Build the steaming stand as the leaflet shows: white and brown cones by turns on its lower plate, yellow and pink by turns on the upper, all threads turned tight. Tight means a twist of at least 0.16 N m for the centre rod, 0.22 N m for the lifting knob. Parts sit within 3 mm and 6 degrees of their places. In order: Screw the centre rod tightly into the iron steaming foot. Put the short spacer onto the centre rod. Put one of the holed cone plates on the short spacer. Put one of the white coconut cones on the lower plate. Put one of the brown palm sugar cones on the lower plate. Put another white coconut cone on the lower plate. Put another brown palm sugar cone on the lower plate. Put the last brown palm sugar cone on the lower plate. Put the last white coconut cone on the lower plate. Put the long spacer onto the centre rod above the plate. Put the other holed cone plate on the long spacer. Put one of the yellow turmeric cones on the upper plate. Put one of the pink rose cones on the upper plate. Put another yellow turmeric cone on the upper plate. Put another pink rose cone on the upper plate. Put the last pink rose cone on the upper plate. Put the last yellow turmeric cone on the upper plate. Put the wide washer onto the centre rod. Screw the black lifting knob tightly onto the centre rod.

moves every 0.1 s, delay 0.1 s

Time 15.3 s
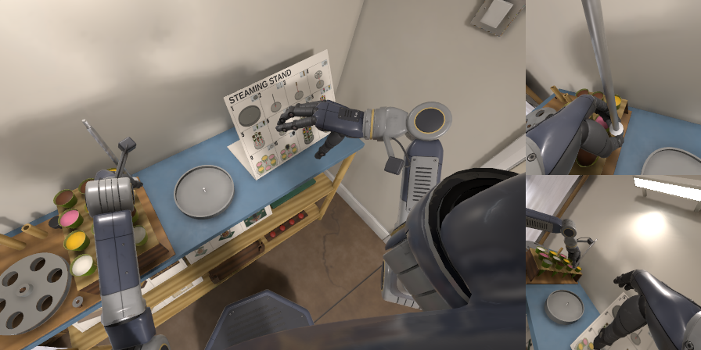C557 R522605341445582517422443525096t515488623i521606624m504606625r487607622l472604602e571627270 L415641335512589544596501473019t516471624i525438626m507437625r490457556l478458551e448631235

L550503519499505499500
L550505519500505500500
L548513518500505500500
L543522516500504500500
L533534512500503500500
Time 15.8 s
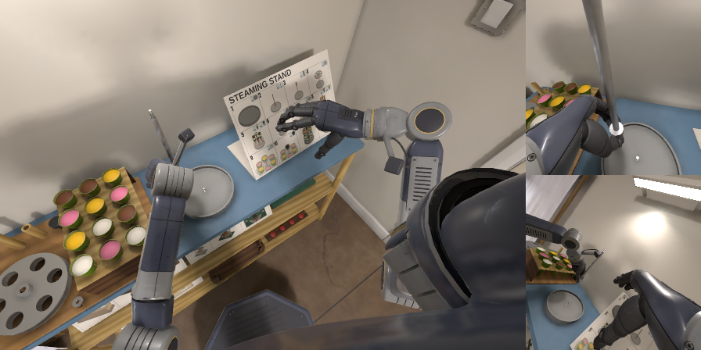C557 R522605341445582517422443525096t515488623i521606624m504606625r487607622l472604602e571627270 L442646346516589542594500465019t516471624i525438626m507437625r490457556l478458551e450630241

L524542508500503499500
L514542503
L505536500
L500522499
L499508498
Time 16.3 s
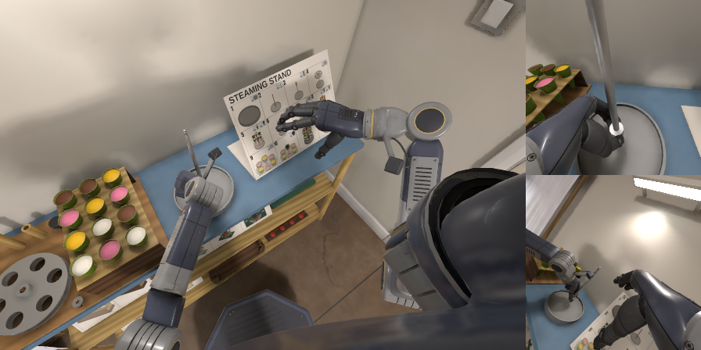C557 R522605341445582517422443525096t515488623i521606624m504606625r487607622l472604602e571627270 L451667349517590541593499462019t516471624i524438626m507437625r490457556l478458551e451630241

hold
L499499499
L499499499
hold
hold
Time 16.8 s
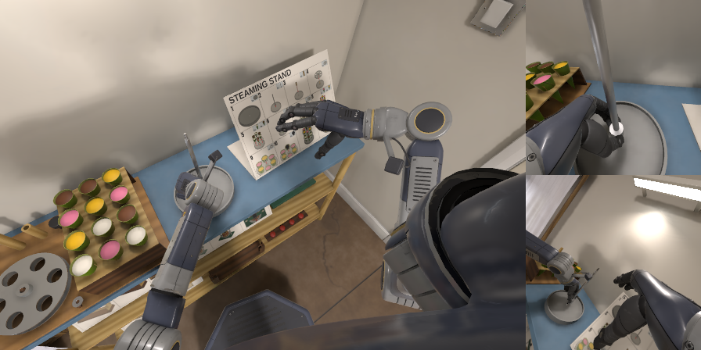C557 R522605341445582517422443525096t515488623i521606624m504606625r487607622l472604602e571627270 L451668349517589541593499462019t516471624i524438626m507437625r490457556l478458551e451630240

hold
hold
L498499498500500501500
hold
hold
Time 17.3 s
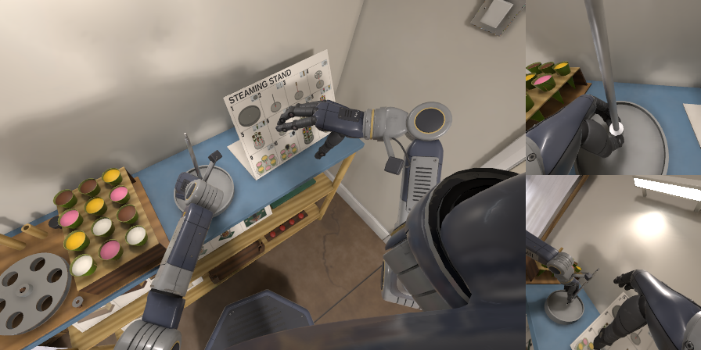C557 R522605341445582517422443525096t515488623i521606624m504606625r487607622l472604602e571627270 L451668349517590541593500462019t516471624i524438626m507437625r490457556l478458551e451630240

L500498499
hold
L500501498502500498500
L499507497504500496500
L498509496504500496500
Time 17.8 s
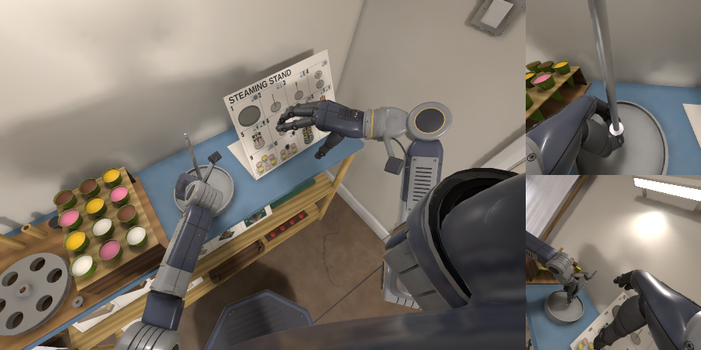C557 R522605341445582517422443525096t515488623i521606624m504606625r487607622l472604602e571627270 L451669349518589543593499462019t516471624i525438626m507437625r490457556l478458551e451630240

L498508497
L499505498
hold
hold
hold
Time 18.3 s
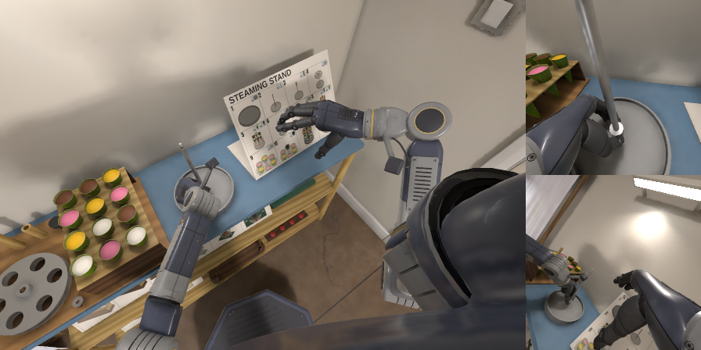C557 R522605341445582517422443525096t515488623i521606624m504606625r487607622l472604602e571627270 L451672348521587545593498462019t516471624i525438626m507437625r490457556l478458551e450630237

L499500499500505500500t502471489i497515495m499513494
L499502499500510500500
L498503499500514500500
L498503499500517500500
L498501500500519500500
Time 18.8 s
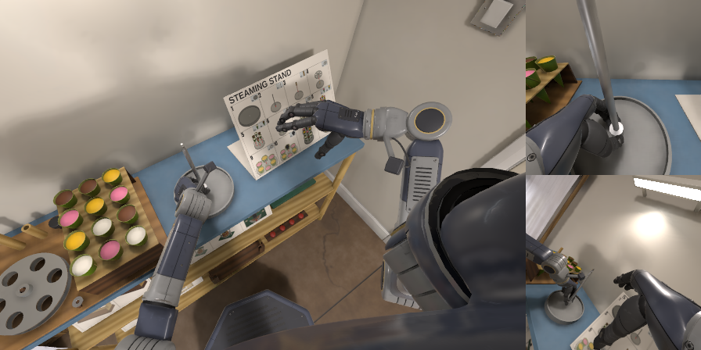C557 R522605341445582517422443525096t515488623i521606624m504606625r487607622l472604602e571627270 L450673349528587541585498448019t516471624i524438626m507437625r490457556l478458551e449631235

L498500499500519500500
L498499499500519500500
L498499500500518500500
L498499499500512500500
hold
